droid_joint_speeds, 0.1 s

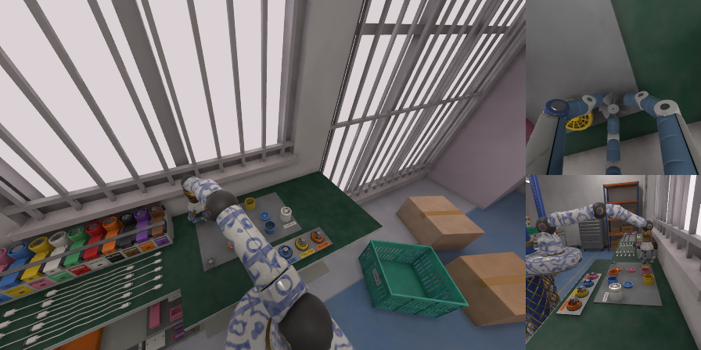R joints -14 72 4 45 -4 63 -22, 672 170 780, 0 0 -100, 78 63 0, 34, tips 0 -25 146, 21 13 146, -22 13 146. Torso joints 514. Base. Camera 18 116 1549, 70 -32 -63, -42 -91 0

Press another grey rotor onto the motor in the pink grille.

[0.11, -0.71, 0.03, 1.20, -0.03, -0.49, -0.18, 0.86, 0.000, 0.000, 0.000, 0.000, 0.000, 0.000, 0.000, 0.000, 0.000, -0.001, 0.000, 0.000, 0.00]
